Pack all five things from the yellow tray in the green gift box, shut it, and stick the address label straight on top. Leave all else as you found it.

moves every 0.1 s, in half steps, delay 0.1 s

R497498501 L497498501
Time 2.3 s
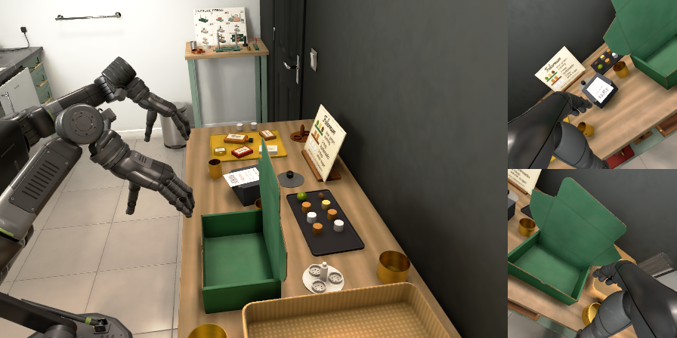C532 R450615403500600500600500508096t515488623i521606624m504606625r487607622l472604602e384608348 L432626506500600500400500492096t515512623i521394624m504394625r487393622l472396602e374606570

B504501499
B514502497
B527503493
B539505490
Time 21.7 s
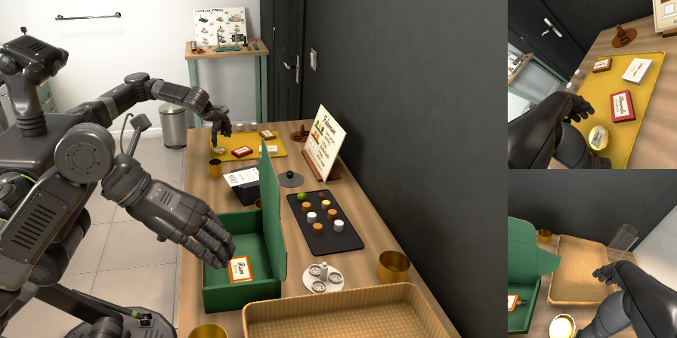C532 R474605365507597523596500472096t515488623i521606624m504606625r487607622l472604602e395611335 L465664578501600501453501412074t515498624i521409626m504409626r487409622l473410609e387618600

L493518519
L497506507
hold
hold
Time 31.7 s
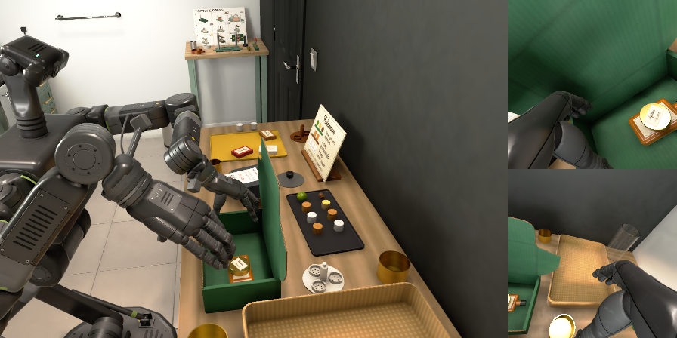C532 R474605365507597523596500472096t515488623i521606624m504606625r487607622l472604602e395612335 L483656447502600498401502484094t515508624i521399626m504399626r487398622l473403606e444611523

L488480615500494500500
L488486615502492501500
L492488617504490501500e471498594
L495490616503488503500e465492587
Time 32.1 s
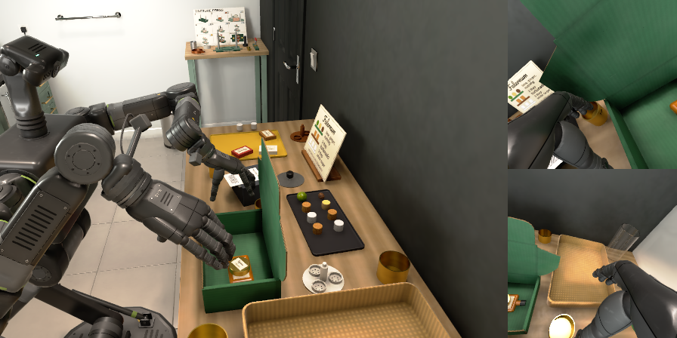C532 R474605364507597523596500472096t515488623i521606624m504606625r487607622l472604602e395612335 L481652471503600498402503480094t515508624i521399626m504399626r487398622l473403606e440610545

L498496617501488503500
L499500615501488503500
L500506618501486503500
L503506617501486503500
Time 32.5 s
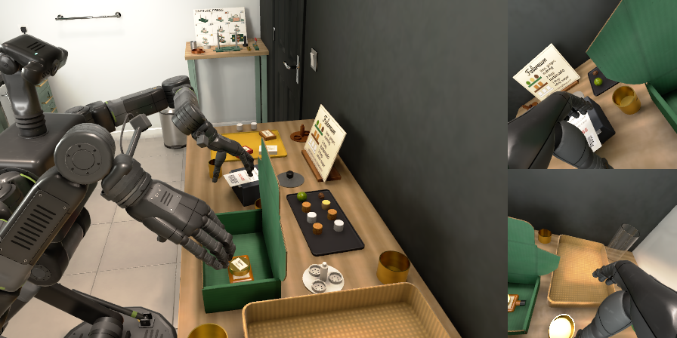C532 R474605364507597523596500472096t515488623i521606624m504606625r487607622l472604602e395611335 L481652494502600499404501472094t515508624i521399626m504399626r487398622l473403606e432610563

L503510617501484503500e448510568
L504514615503486503500e445506565
L504516615501486503500
L504516615500486500500
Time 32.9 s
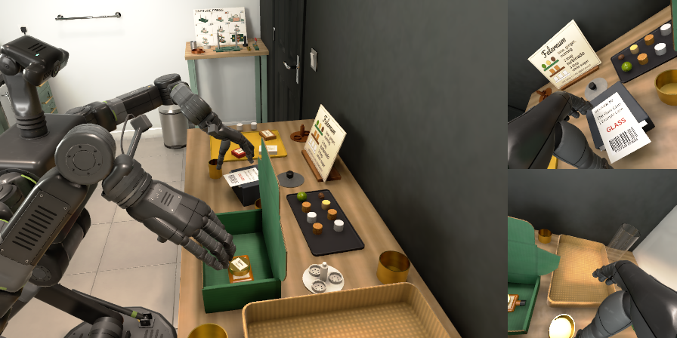C532 R474605364507597523596500472096t515488623i521606624m504606625r487607622l472604602e395612335 L482654517500600500408500462094t515508624i521399626m504399626r487398622l473403606e422612578

L503520617500486500500
L504520615502488501500
L504522615500488500500e442514540
L504524613500488500500e441506537
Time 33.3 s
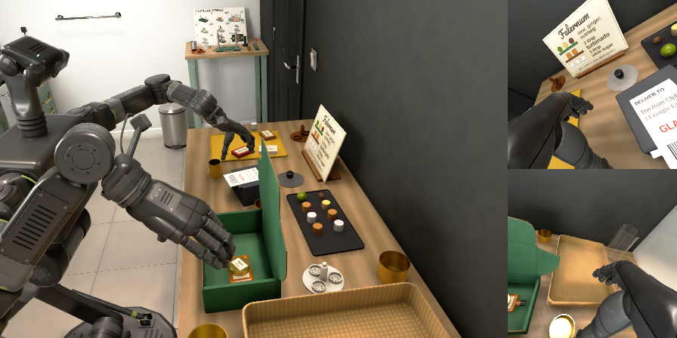C532 R474605365507597523596500472096t515488623i521606624m504606625r487607622l472604602e395612335 L483658540499600500411499454094t515508624i521399626m504399626r487398622l472402606e410616589

L504526613501486498500
L502526612501486498500
L502526608501486498500
L502526601498488499500
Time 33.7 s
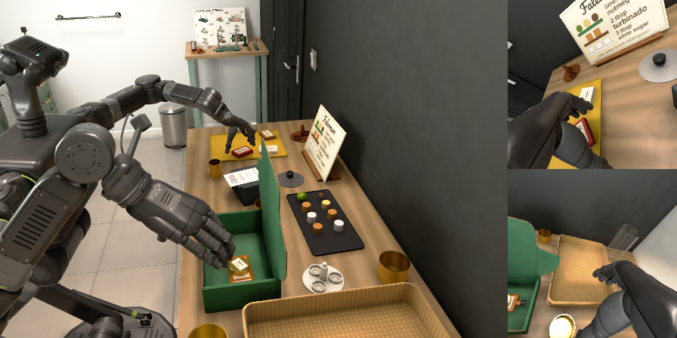C532 R474605365507597523596500472096t515488623i521606624m504606625r487607622l472604602e395612335 L484664563499600500416499446094t515508624i521399626m504399626r487398622l472402606e399618595

L501524582499488497500
L500520558501488498500
L500510528
hold
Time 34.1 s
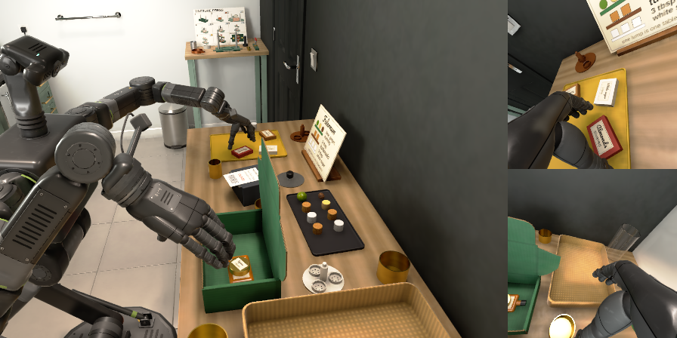C532 R474605365507597523596500472096t515488623i521606624m504606625r487607622l472604602e395612335 L485669579500600499421500439094t515508624i521399626m504399626r487398622l472402606e393621598

hold
hold
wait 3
L500498496
hold
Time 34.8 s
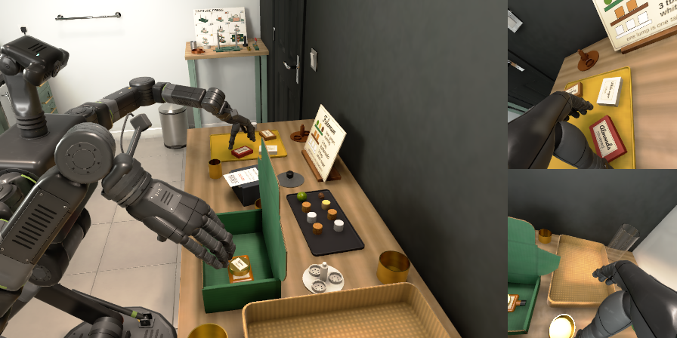C532 R474605365507597523596500472096t515488623i521606624m504606625r487607622l472604602e395612335 L485669581500600500422500438094t515508624i521399626m504399626r487398622l472402606e393621598

hold
hold
L504516501t500498500m500501500r500503500l500504502
L508532501t500495500i500502500m500504500r500505500l500506502
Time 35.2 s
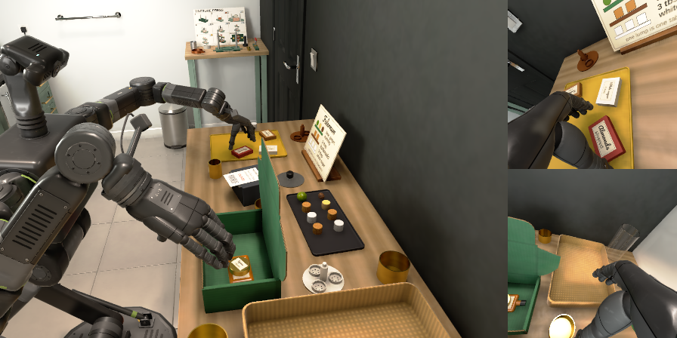C532 R474605365507597523596500472096t515488623i521606624m504606625r487607622l472604602e395612335 L485669580500600500422500438094t515508624i521399626m504399626r487398622l472402606e393621598

L506542500r500505500l500505502
L502538501t500496500i500503500m500504500r500505500l500503501
L498524499500500500500t500495500i500503500m500504500r500505500l500507501
Li500503500m500504500r500505500l500508501
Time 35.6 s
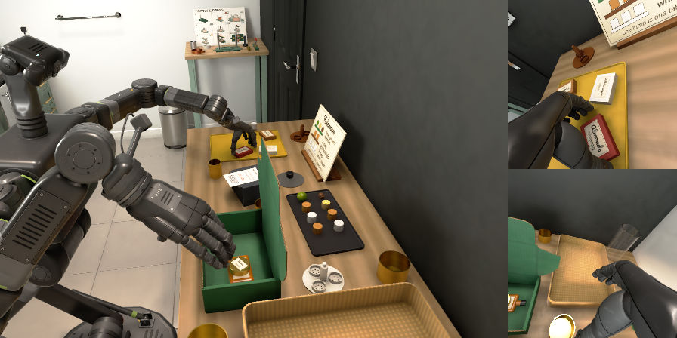C532 R474605365507597523596500472096t515488623i521606624m504606625r487607622l472604602e395612335 L487677580500600500422500438086t515503624i521401626m504402626r487404621l473408608e394623597

Lt500496500i500503500m500504500r500505500l500507500
Lt500496500i500503500m500504500r500505500l500505500
Lt500496500m500504500r500505500l500505500
Lt500496500i500502500m500504500r500505500l500506500
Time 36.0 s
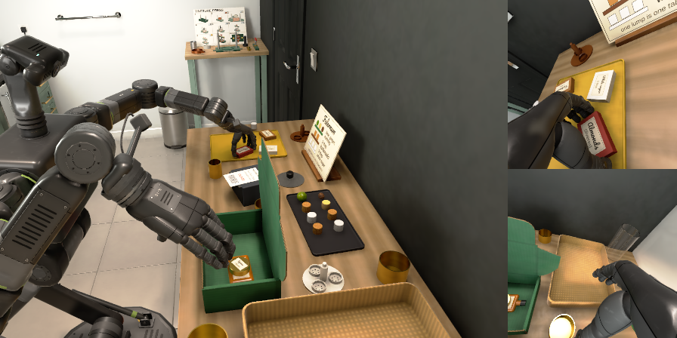C532 R474605365507597523596500472096t515488623i521606624m504606625r487607622l472604602e395612335 L486678580500600500421500438076t515498625i521406626m504407626r487410621l473418609e394623597

Lt500501500i500502500m500505500r500501500l500506500
Li500502500m500505500l500505500
Lt499501500i500502500m500505500l500506500
Li500502500m500500499l500505500
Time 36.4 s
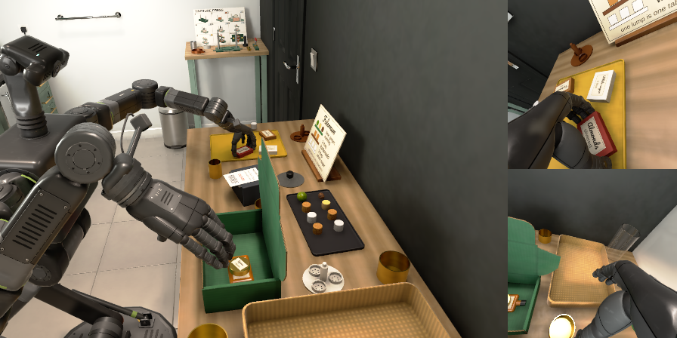C532 R474605365507597523596500472096t515488623i521606624m504606625r487607622l472604602e395612335 L486678580500600500421500438072t516497624i521408626m504412626r487412621l473425609e394623597

Li500502499l500505500
Li500502500l500505500
Li500503500l500505500
Li500505500l500505500
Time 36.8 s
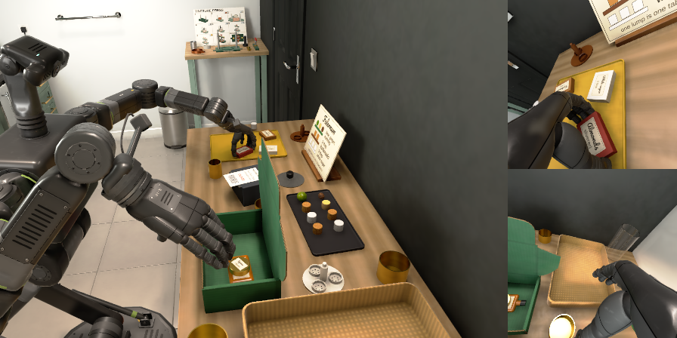C532 R474605365507597523596500472096t515488623i521606624m504606625r487607622l472604602e395612335 L486678580500600500421500438071t515498624i521411625m504412625r487412621l472431609e394623597

Li500504500l500505500
Lt500498500i500499500l499494501
Lt500493500i499500500m500501500r500501500l500479500
Lt501488500i500503500m500503500
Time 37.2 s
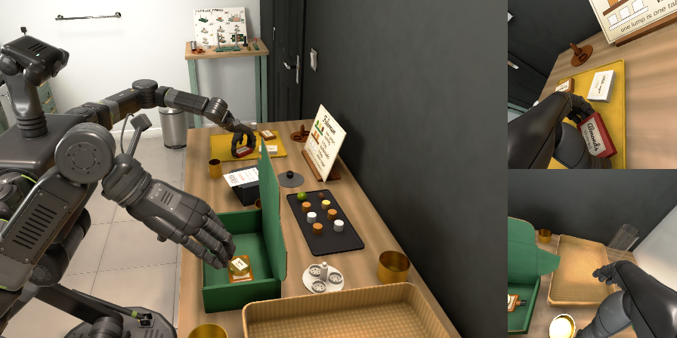C532 R474605365507597523596500472096t515488623i521606624m504606625r487607622l472604602e395612335 L486678580500600500421500438070t515498624i521413626m504412625r487412621l472435609e394623597

Lt501488500i500506500r500502500
Lt500490500m500504500
Lt500488500i500508500m500506500l500501500
Lr500502500
L499496497
L498484493500504500500
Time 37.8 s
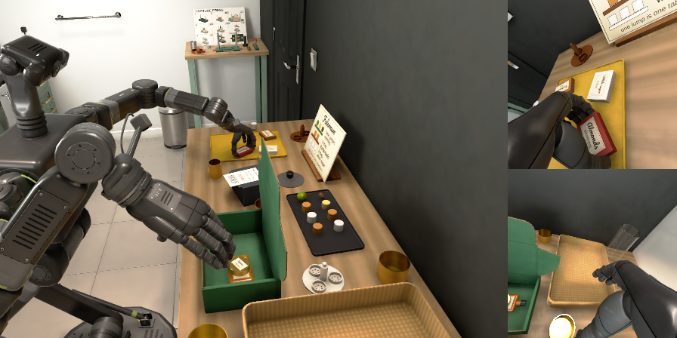C532 R474605365507597523596500472096t515488623i521606624m504606625r487607622l472604602e395612335 L486678580500600500421500438067t515495624i521413626m504413625r487413621l472416609e394623597

L499470480500508500500
L498458454500512500500e510482495
L498454426499514502500
L498450405497516501500
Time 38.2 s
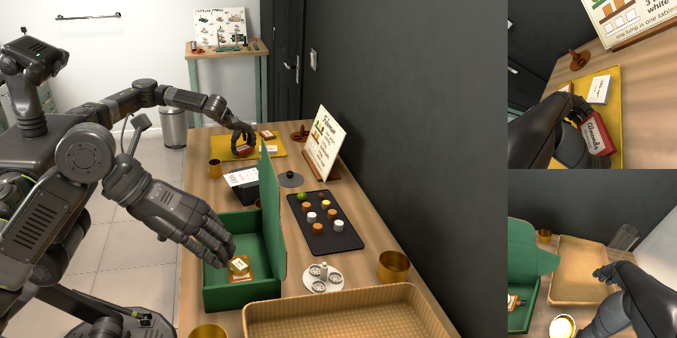C532 R474605365507597523596500472096t515488623i521606624m504606625r487607622l472604602e395612335 L486674576500600500419500442067t515495624i521413626m504414625r487413621l472417609e395622597

L497454396497514501500
L496454392497512501500
L496458393497510501500e549480472
L496458393497510501500e553478467
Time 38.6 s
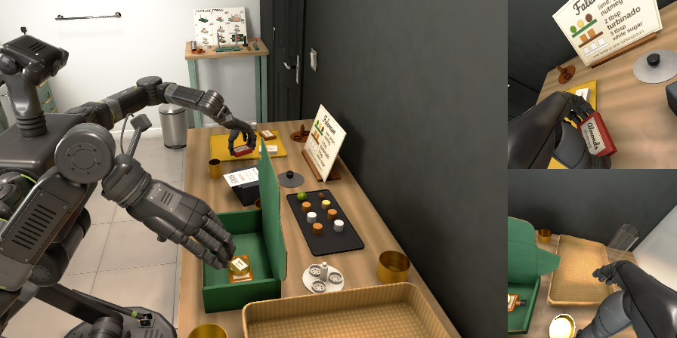C532 R474605365507597523596500472096t515488623i521606624m504606625r487607622l472604602e395611335 L486665556499600499413498450067t515495624i521413626m504414625r487413621l472417609e402619593

L494462393497510501500e555476461
L490464391497512503500
L488466391497512501500t499488500
L486474390497512501500
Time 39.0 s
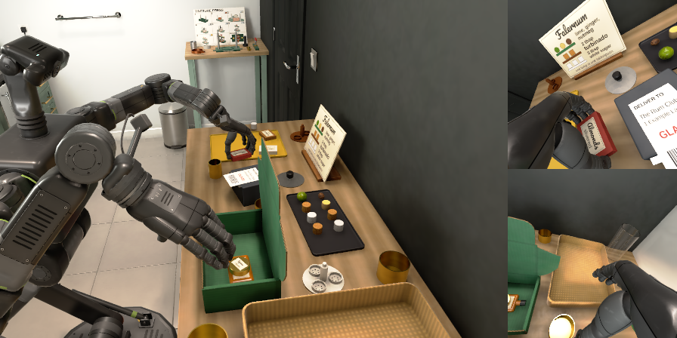C532 R474605365507597523596500472096t515488623i521606624m504606625r487607622l472604602e395612335 L485657534498600497410497457067t515495624i521413626m504414625r487413621l472417609e413614586

L487482388499512502500
L488488386499512502500e560484433
L492494386500512500500e557484430
L496496387498510499500e556488421
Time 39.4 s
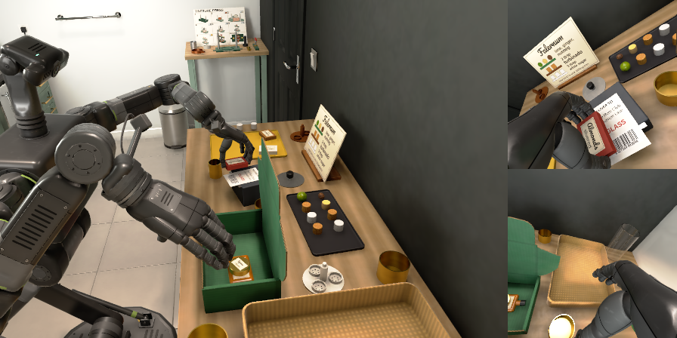C532 R474605364507597523596500472096t515488623i521606624m504606625r487607622l472604602e395612335 L482653511496600497407496464067t515495624i521413626m504414625r487413621l472417609e425612574

L500498387498510499500e553492415
L500498387501510498500e549492410
L502498387501510498500e544494406
L504498388501508498500e538490401
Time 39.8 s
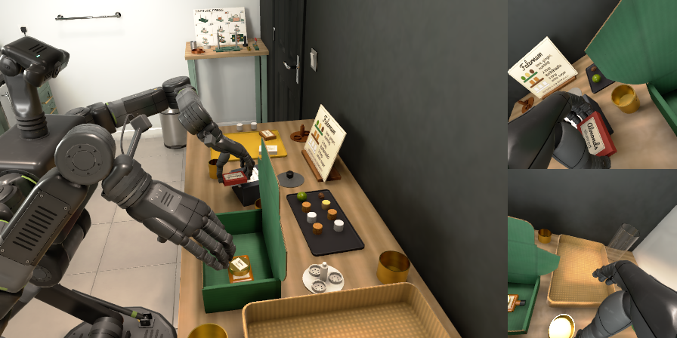C532 R474605364507597523596500472096t515488623i521606624m504606625r487607622l472604602e395612335 L482653488497600497404496471067t515495624i521413626m504414625r487413621l472417609e435610558

L504500388501508498500
L506498389501510496500
L506500389501510496500
L504502393501510496500
